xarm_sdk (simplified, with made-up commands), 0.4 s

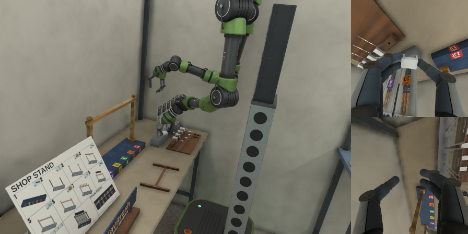R 579 -145 330, 31 -12 -94, -95 3 -31, 43, tips 0 -30 145, 12 30 146, -12 29 147. L 403 43 123, 24 -26 -94, 64 77 -5, 28, tips 0 23 145, 12 -22 147, -12 -23 146. Base. Camera -125 1424 794, 30 -88 -36, -93 -36 10
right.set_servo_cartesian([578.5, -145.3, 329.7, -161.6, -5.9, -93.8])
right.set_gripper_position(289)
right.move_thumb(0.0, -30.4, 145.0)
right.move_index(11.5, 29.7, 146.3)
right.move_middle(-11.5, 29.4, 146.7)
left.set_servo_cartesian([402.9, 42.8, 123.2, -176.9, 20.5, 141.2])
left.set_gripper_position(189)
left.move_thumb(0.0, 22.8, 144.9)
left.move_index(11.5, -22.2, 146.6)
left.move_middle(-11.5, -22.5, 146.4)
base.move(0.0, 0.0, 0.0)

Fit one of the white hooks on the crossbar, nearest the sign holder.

right.set_servo_cartesian([578.6, -145.3, 329.8, -161.5, -6.0, -93.8])
right.move_thumb(0.0, -30.5, 145.0)
right.move_index(11.5, 29.8, 146.2)
right.move_middle(-11.5, 29.5, 146.6)
left.set_servo_cartesian([422.7, 83.5, 151.9, -169.4, 30.2, 171.2])
left.set_gripper_position(89)
left.move_thumb(0.0, 15.5, 143.1)
left.move_index(11.5, -15.3, 144.7)
left.move_middle(-11.5, -15.8, 144.5)
base.move(0.0, 0.1, 0.0)
